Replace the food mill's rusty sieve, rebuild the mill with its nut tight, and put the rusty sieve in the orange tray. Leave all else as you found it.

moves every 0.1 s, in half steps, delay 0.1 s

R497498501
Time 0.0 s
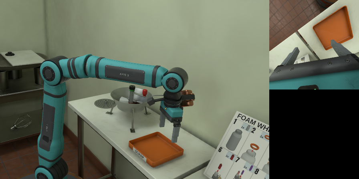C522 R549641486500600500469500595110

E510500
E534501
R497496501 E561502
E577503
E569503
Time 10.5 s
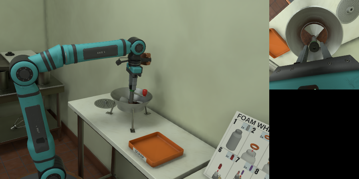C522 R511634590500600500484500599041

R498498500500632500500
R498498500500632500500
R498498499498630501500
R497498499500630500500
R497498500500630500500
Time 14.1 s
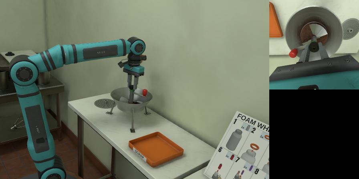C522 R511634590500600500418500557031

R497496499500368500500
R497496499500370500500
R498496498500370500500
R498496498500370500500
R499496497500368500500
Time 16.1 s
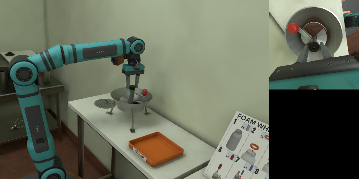C522 R511634590500600499406500465041

R498498500502632498500
R498498500500632498500
R498498498500630498500
R497498499500630500500
R497500500502630499500
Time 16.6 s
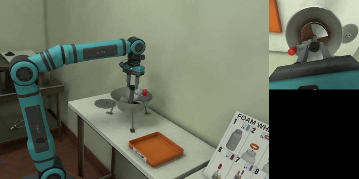C522 R511634590500600499430500571041

R497498500501630499500
R498498499500630500500
R498498499500630500500
R498498500498632500500
R498498498498632498500
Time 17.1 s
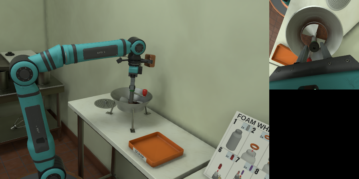C522 R511634590499600500526500597041

R497498499499630498500
R497498499500630500500
R497498500500630500500
R498498499500630500500
R498498499498630499500
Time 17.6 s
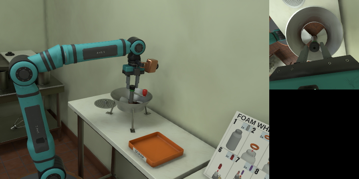C522 R511634590500600500593500536041

R498498500500628500500
R498498500500620502500
R498498500500604502500
R497498499498566501500
R497498499500530500500
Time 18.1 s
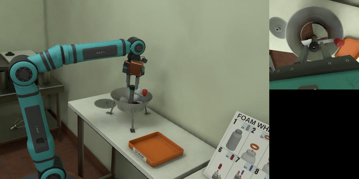C522 R511634590500600501584500446041

R499498498500506500500
R499498498500500500472
hold
hold
hold
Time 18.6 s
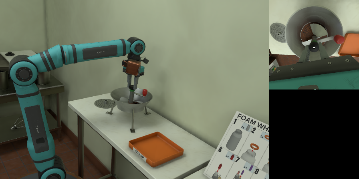C522 R511634590500600500580500441030

R497498500500494500500
R497498500500464500500
R497498500500430500500
R497498499500398500500
R497498499500380500500
R498498499500372500500
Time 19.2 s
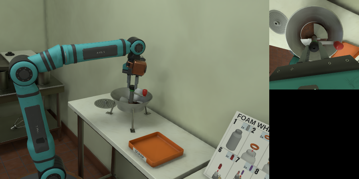C522 R511634590500600500599500483030

R498498500500370500500
R498498500500370500500
R498498499500368500500
R497498498500368500500
R496498499500370500500
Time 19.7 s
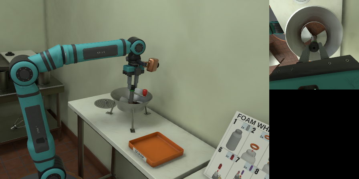C522 R511634590500600500572500569030

R497498499500370500500
R497498499500370500500
R496498499500368500500
R496498498500370500500
R497496497500370500500
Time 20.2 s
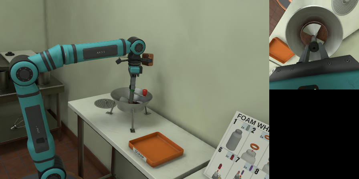C522 R511634590500600500476500597030

R496496498500370500500
R497496498500368500500
R497496497500368500500
R496496497500370500500
R497496497500370500500
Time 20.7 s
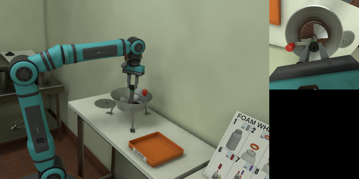C522 R511634590500600500404500528030

R498496496498370500500
R498496498498370500500
R499496497498370499500
R499496497498370499500
R499496499499380499500
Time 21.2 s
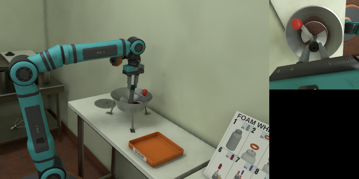C522 R511634590500600500427500432030

R499496498499396498500
R499496498499434498500
hold
hold
hold
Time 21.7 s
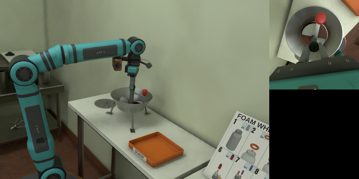C522 R511634590500600500487500401030

R498498498500500500500
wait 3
R500498498500534498511
R500496498500572498500
R500496498500606500500
R497496499500620500500
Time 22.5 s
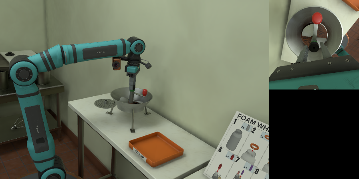C522 R511634590500600500469500405041

R497498499500628500500
R497498500500630500500
R498500499503632500500
R498500499503630499500
R498498500500630500500
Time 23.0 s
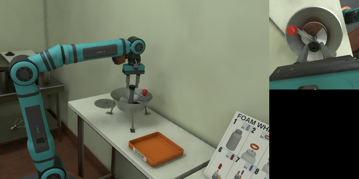C522 R511634590500600500401500485041

R498498500500630500500
R498498500500632500500
R497498499501632497500
R496498498502630499500
R499498499500630500500
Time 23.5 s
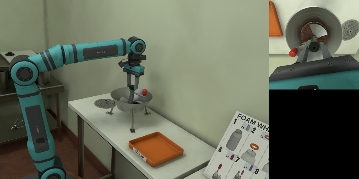C522 R511634590500600500430500571041

R498498499500630500500
R498498499498630499500
R498498500498630498500
R498498500500630498500
R498498501500630500500
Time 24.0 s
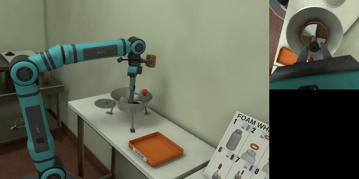C522 R511634590499600500526500597041

R497498499500632500500
R499498498500632500500
R498498499500630500500
R498498499500630500500
R498500500500628500500
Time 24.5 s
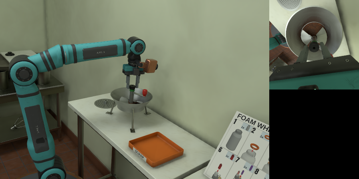C522 R511634590500600501597500526041

R498500500498620500500
R498498498498602502500
R497498499501566502500
hold
R497498500500506500500
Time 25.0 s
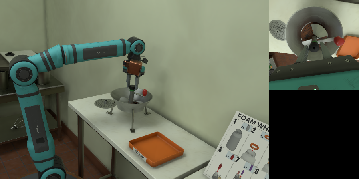C522 R511634590500600500582500443041

R497496500500500500472
hold
R499498498500500500500
hold
hold
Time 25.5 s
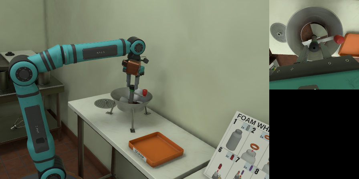C522 R511634590500600501581500441041

hold
hold
hold
R499498498500494500500
R497498500500464500500
R497498500500430500500
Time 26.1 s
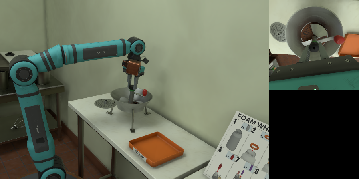C522 R511634590500600500584500446029

R497498499500398500500
R497498499500380500500
R498498499500372500500
R498498498500370500500
R498496500500370500500
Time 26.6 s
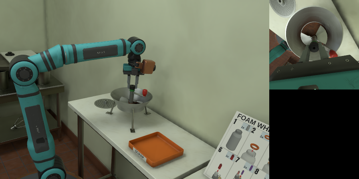C522 R511634590499600500597500524029

R498496499500370500500
R498496499500370500500
R496496499500368500500
R497496500500368500500
R497496499500368500500
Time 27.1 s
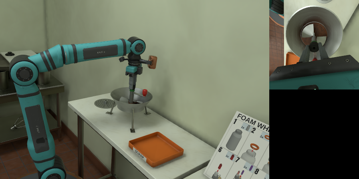C522 R511634590500600500528500596029

R498496498500370500500
R496496498500370500500
R497496497500370500500
R496496498500370500500
R497496498500370500500
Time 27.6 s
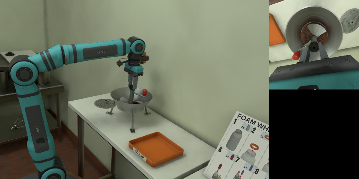C522 R511634590500600500424500565029

R497496497500368500500
R496496497500368500500
R498496499500370500500
R498496498500370500500
R498496498500370500500
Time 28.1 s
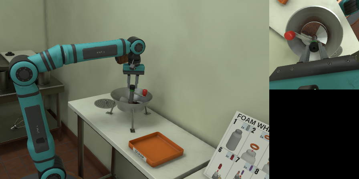C522 R511634590500600500403500477029

R499496497500368500500
R498496499500370500500
R499496499500380500500
R499496498499398498500
R499496498499434498500
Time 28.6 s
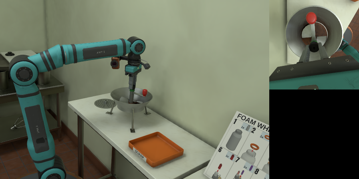C522 R511634590500600500467500405029

hold
hold
hold
R498496498500536500512
R498496498500572500500
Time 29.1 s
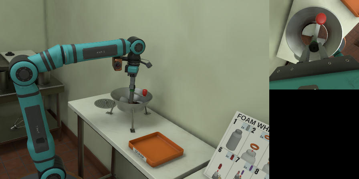C522 R511634590500600500487500401029

R498496498500606500500
R497498499500620500500
R499498498500628500500
R499498498502630499500
R498498499501632498500
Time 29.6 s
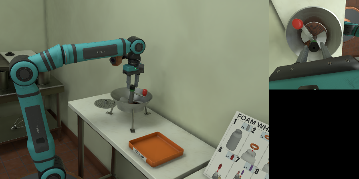C522 R511633590500600499416500446041

R498498499501632498500
R498498500500630500500
R498500500500630500500
R498500498502630500500
R497498499502630499500
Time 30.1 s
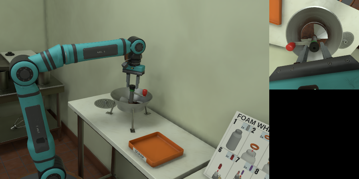C522 R511634590500600499411500546041

R497498500502630499500
R497498500500632500500
R498498499498632499500
R498498499498630499500
R498498500500630500500
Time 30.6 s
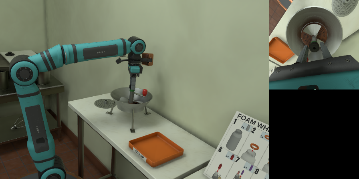C522 R511634590499600500505500600041

R498498500500630500500
R497498499499630498500
R497498499499630498500
R497498500499630499500
R498498499500632500500
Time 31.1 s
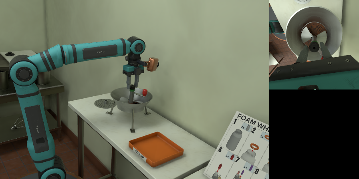C522 R511634590500600500589500546041

R498498499499632502500
R498498500500630502500
R498498500500618500500
R498498500500602500500
R497498499500566500500
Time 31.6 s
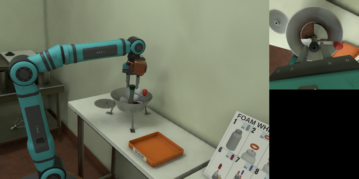C522 R511634590500600501591500459041

hold
hold
R499498498500500500472
hold
hold
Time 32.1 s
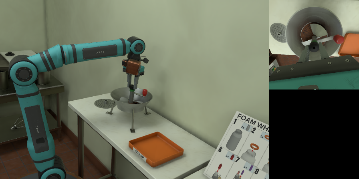C522 R511634590500600500580500441031

hold
R499498498500494500500
R497498500500464500500
R497498500500430500500
R497498499500398500500
R497498499500380500500
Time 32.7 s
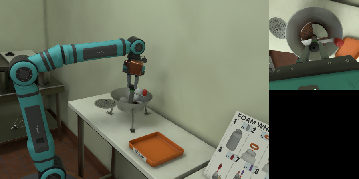C522 R511634590500600500594500465031

R498498499500372500500
R498496498500370500500
R498496500500370500500
R498496499500370500500
R497496498500368500500
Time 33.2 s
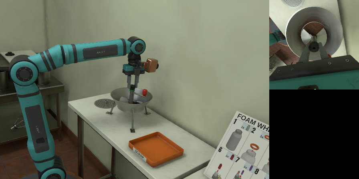C522 R511634590499600500579500561031

R496496499500368500500
R497496500500368500500
R497496499500370500500
R498496498500370500500
R496496498500370500500
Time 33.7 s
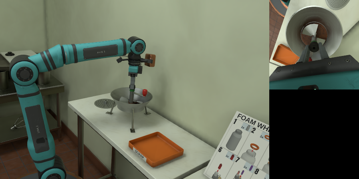C522 R511634590500600500497500600031

R497494497500370500500
R496494498500370500500
R497494498500370500500
R497494497500368500500
R496494498500368500500
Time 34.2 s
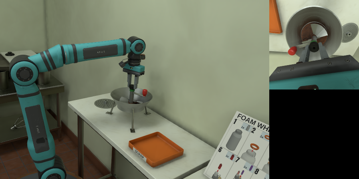C522 R511634590500600499412500548031

R497494497500368500500
R498494498500370500500
R498494498500370500500
R499494497500370500500
R499492497500372500500
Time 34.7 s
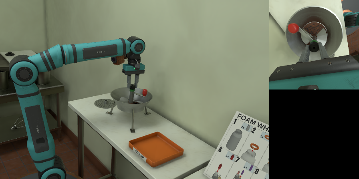C522 R511634590500600500415500448031

R499494499500380500500
R499498498500398500500
R497498499500434500500
R498498499
R498498498498492498500
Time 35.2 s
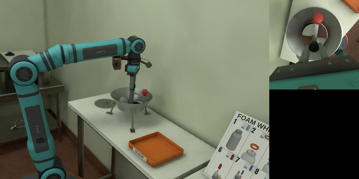C522 R511633590500600501484501401031

hold
R498498500500500500500
hold
hold
R498482498
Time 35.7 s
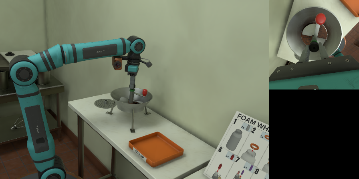C522 R511633590500600500487500401031

R497466504
R493460525
R487466552
R481486583500502500500
R476504602
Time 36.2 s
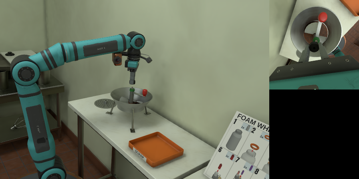C522 R510627596500600500487500401031

R475528611500504500500
R476544609502504500500
R478560604502504500500
R478570594502504502500
R481582584502504502500
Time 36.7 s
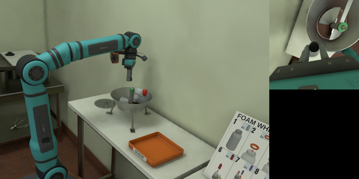C522 R505635620501600499484499401031

R483592575502504502500
R485602562502504500500
R487608551502504500500
R490614539502504500500
R492614528
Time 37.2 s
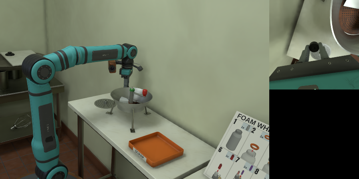C522 R502658636500600500481500402031

R493606516
R495590507500502500500
R498566500
R500544498
R500520498
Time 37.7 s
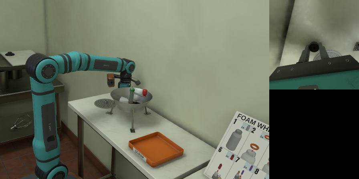C522 R501679639500600500479500402031

hold
hold
R500498498502500500514
hold
hold
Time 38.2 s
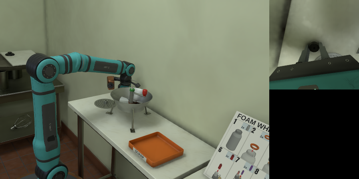C522 R501682639500600500479500402045

hold
R498494498
R498476498
R498454498
R499420496500502500500
R500394492
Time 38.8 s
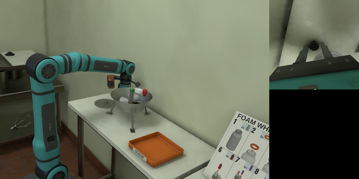C522 R501678639500600501479501402045

R503376485500506500500
R502372475500510500500
R505376462500514500500
R509382446500514500500
R513394428500514500500
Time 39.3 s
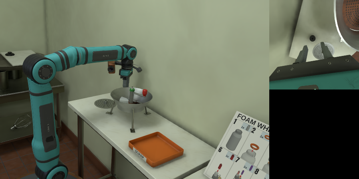C522 R502649634500600501473501404045

R518404413500516500500
R518418398498516501500
R520432390498514501500
R522446384497514499500
R524460380499514498500
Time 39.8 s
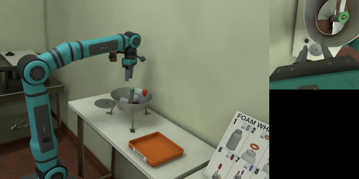C522 R506630613500600501462500408045

R521478382499512498500
R519500394500508500500
R514530425
R507554457497502499500
R504560483
